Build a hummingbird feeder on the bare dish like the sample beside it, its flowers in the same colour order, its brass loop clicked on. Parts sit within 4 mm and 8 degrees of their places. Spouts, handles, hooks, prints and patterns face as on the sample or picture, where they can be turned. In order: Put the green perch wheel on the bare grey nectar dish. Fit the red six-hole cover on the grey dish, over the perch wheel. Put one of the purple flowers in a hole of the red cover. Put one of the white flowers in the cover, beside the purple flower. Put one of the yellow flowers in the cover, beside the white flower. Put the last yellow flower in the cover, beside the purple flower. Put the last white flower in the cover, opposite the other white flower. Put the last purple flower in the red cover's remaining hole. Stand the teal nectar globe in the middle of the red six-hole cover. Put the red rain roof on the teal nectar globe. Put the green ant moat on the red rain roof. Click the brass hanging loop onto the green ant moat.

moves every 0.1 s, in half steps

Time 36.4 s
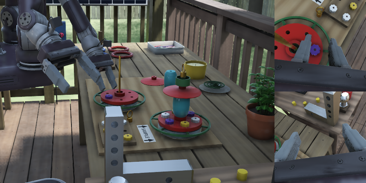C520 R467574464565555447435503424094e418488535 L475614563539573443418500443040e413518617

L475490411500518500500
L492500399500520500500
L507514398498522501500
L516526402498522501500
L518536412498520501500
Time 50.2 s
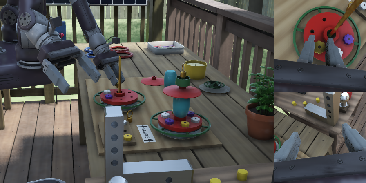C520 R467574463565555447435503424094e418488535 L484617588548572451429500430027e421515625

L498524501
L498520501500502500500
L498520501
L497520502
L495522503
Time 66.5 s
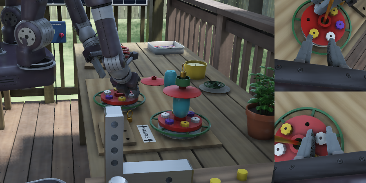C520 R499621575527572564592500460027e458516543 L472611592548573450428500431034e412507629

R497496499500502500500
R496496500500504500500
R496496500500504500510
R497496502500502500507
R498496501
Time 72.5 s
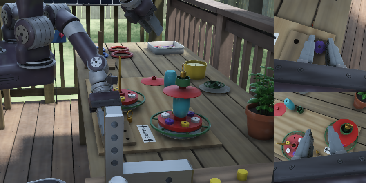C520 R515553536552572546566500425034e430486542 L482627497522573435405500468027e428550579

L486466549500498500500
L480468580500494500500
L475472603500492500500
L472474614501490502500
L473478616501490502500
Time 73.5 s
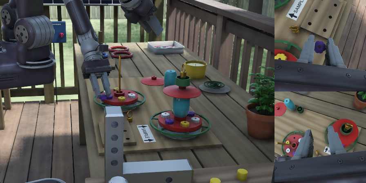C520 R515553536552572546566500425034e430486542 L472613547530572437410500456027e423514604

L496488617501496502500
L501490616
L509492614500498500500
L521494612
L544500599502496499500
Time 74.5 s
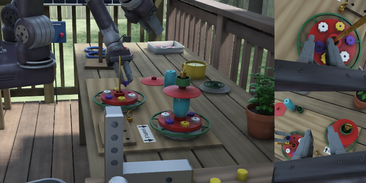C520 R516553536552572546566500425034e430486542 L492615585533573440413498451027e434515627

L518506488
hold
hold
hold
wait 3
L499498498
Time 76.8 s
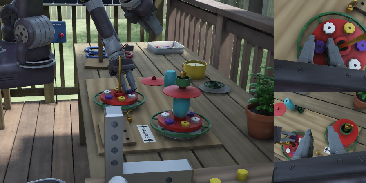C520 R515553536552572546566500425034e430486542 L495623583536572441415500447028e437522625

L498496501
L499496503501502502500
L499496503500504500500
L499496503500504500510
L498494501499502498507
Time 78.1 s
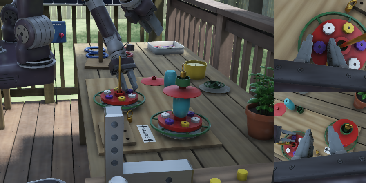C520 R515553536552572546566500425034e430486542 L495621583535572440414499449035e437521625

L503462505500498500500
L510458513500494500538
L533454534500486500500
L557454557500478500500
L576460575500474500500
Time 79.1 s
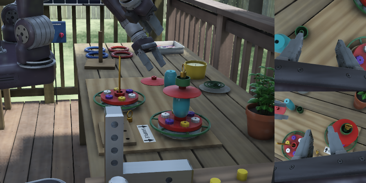C520 R515553536552572546566500425034e430486542 L524606611553573456436499423073e440519637

L581514583499470498500
L573520574499472498500
L554520557501478497500
L537516537502486499500
L517508518502492499500
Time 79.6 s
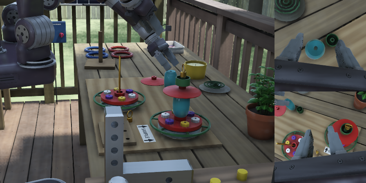C520 R516553536552572546566500425034e430486542 L541611628560573468454499411073e447531643

hold
hold
hold
L498512501
L498526501499500498500
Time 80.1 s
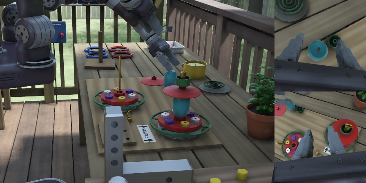C520 R515553536552572546566500425034e430486542 L542612629561573469455500411073e447532643

L498536501
L497540499
L497542499
L497542499
L498536501
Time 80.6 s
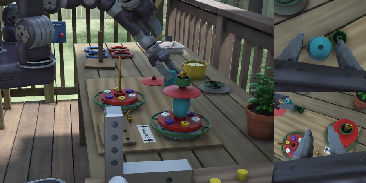C520 R515553536552572546566500425034e430486542 L542623629561572469455500411073e450540643

L497530502
L497514502
hold
hold
L498498501500500500470
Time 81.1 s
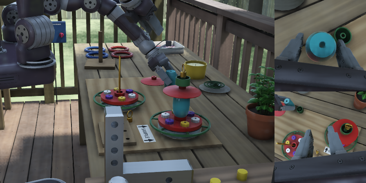C520 R515553536552572546566500425034e430486542 L541627629562572469455500411073e450543643

hold
hold
hold
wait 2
L495480498
L490462494
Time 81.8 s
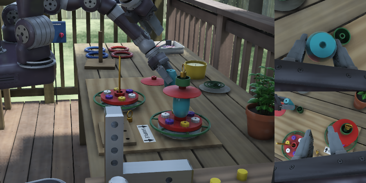C520 R516553536552572546566500425034e430486542 L541625629562572469455500411057e450542643

L477440479500502500500
L459428463500504500500
L449418453500504500500
L441418448
L439420444498504501500
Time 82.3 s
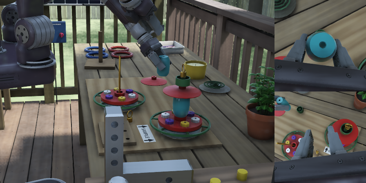C520 R515553536552572546566500425034e430486542 L531606618561572468453500412057e442523638

L438420443498506501500
L438422443
L437424441501504502500
L435426440501506502500
L434428438
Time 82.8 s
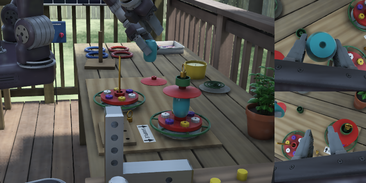C520 R515553536552572546566500425034e430486542 L515587603560573466450500413057e428504631

L432434435498504501500
L429438434498504501500
L427444431500506500500
L424454430
L424472430498504501500
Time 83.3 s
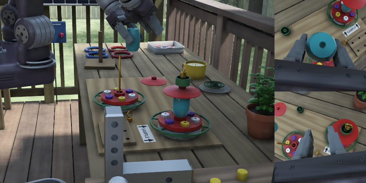C520 R515553536552572546566500425034e430486542 L498573585559572464448501415057e411491625

L429486434498504501500
L445498450
L463504466
L481504483
L493500495500502500500
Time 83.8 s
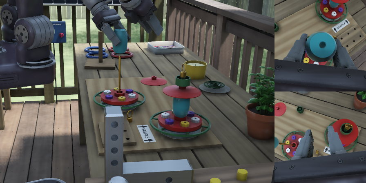C520 R515553536552572546566500425034e430486542 L488573575558572463446500416057e405489621

hold
hold
L499506503
L499516503
L498518501
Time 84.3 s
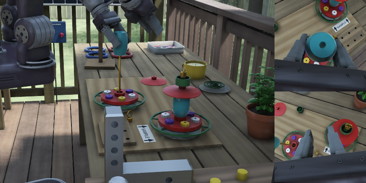C520 R515553536552572546566500425034e430486542 L488576575558573463446500416057e405490621

L497520502
L497526502
L497536502
L498556501
L498574501
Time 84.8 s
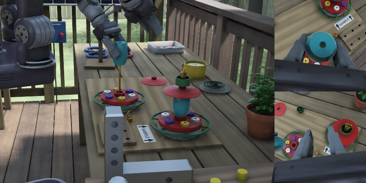C520 R515553536552572546566500425034e430486542 L488587575558573463446500416057e406499621

L497588502
L497590502
L497588502
L497580502
L497560502
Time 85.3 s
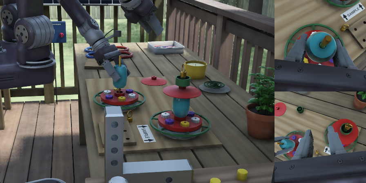C520 R515553536552572546566500425034e430486542 L488609575558573463446500416057e406521620

L497538502498500501512
L497518502
hold
hold
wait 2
L490490506
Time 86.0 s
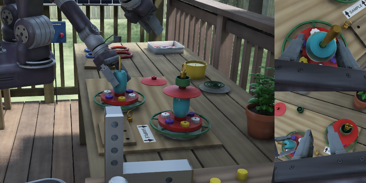C520 R515553536552572546566500425034e430486542 L487612575558573462446499416069e406526621

L483480511
L478474514
L477472515
L473468517
L473464522
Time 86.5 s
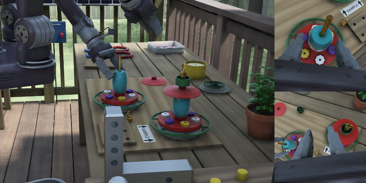C520 R515553536552572546566500425034e430486542 L482605579558572462446499416069e401520624

L477464529
L486468537500498500500
L499472544500496500500
L509476552500494500471
Re500502500 L522480572500494500500e517466518
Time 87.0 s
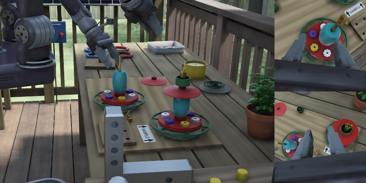C520 R515553536552572546566500425034e430486542 L481598590559572464448499415046e397511628

Re500504500 L534486591503492501500e532466521
Re498504501 L546496600503492501500e543478524
Re498504501 L554504601500490500500e547496527
L558514600500490500500
L561520597502490499500
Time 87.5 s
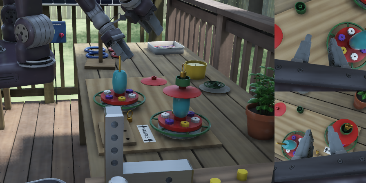C520 R515553536552572546566500425034e430487542 L494599615561573468454499411040e408507635

L561526594502490499500
L563530593502490499500
L564536590502490499500
L565540588501488497500
L564544581501488497500
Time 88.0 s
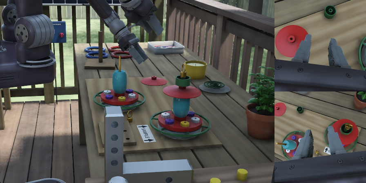C520 R515553536552572546566500425034e430487542 L510608638563573473462499407040e423516645

L560544574502490499500
L547540561502492499500
L537534546
L528532535501494497500
L524532530499494498500
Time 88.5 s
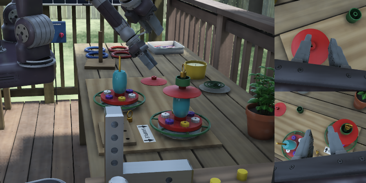C520 R515553536552572546566500425034e430487542 L521618651565573477467499406040e433527652

L520532523500494500500
L515528519
L509516511
hold
hold
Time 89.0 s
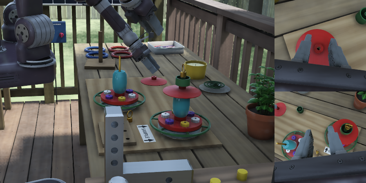C520 R515553536552572546566500425034e430487542 L524623654565573478469499405040e437534654

hold
L497514499
L497530499501498497500
L497538499
L497530499
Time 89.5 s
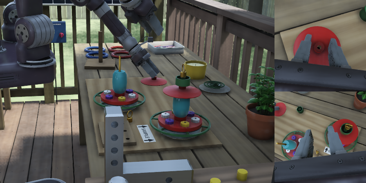C520 R515553536552572546566500425034e430487542 L524629654566572479470500405040e437538654

L497518499
L498504501500500500500
L498498501
L498498501500500500470
hold
hold
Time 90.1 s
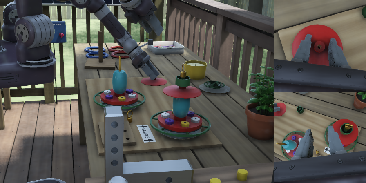C520 R515553536552572546566500425034e430487542 L524631654566572479470500405040e437540654

hold
hold
hold
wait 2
L496482497
L493462492
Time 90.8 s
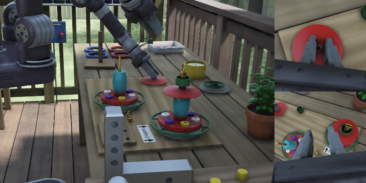C520 R516553536552572546566500425034e430487542 L524629653566572479470500405022e437539654

L484444472500504500500
L475436450500506500500
L467430436500508500500
L463426429500508500500
L461426426498510501500
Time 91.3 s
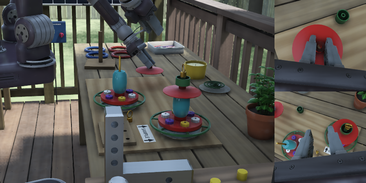C520 R515553536552572546566500425034e430487542 L517612639565572476465501406022e430524647

L463426425498510501500
L462430423498510501500
L461430421500508500500
L459432422500508500500
L458434420499510503500
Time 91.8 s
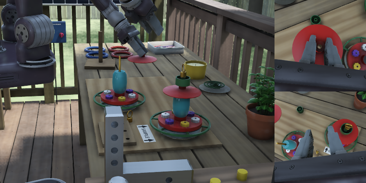C520 R515553536552572546566500425034e430487542 L508594619563572472458501409022e419508637

L459438418499510503500
L458440416498510501500
L457444414500508500500
L453450412500508500500
L453456407498510501500
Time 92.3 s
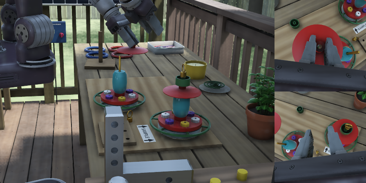C520 R515553536552572546566500425034e430487542 L497580597561573468452501412022e410496629

L453466407498510501500
L455480411498508501500
L457494419500508500500
L467502436500506500500
L477504458498504501500
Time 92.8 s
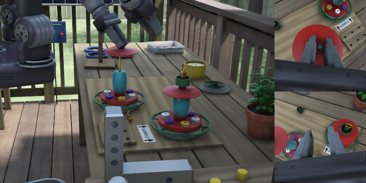C520 R515553536552572546566500425034e430487542 L488577577558573464447501415022e405491622

L487502480
L495500496499502498500
L498500501
hold
hold
L499506503499500503500
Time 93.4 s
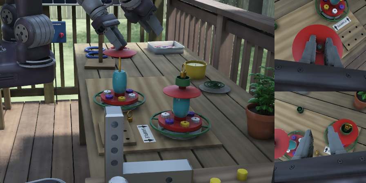C520 R515553536552572546566500425034e430487542 L487578575558572463446500416022e404492621

L500514504
L500518504
L497520502
L497526502
L498532501
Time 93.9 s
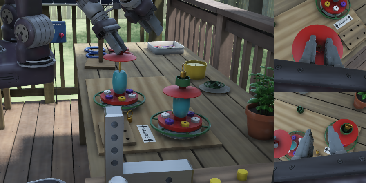C520 R515553536552572546566500425034e430487542 L487583576557573463446500416022e405497621

L498546501
L497556502
L497548502
L497532502500500500513
L497516502
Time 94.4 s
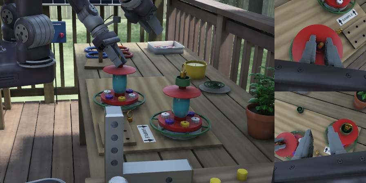C520 R515553536552572546566500425034e430487542 L487595576557573463446499416023e406508621

L498504501
hold
hold
hold
L491488505
L483478511
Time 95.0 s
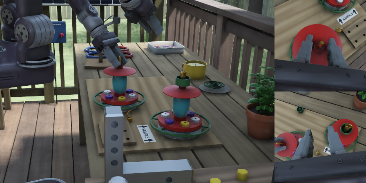C520 R515553536552572546566500425034e430487542 L486594576557573463446499416035e405508621

L480470513
L484462513
L497438511
L510416510
L533414518
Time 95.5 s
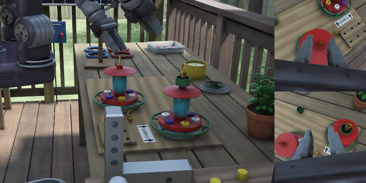C520 R515553536552572546566500425034e430487542 L485579579557573463446499416035e402495623

L556428531500500500528
L576464542
L587500550
L588532552
L586548548
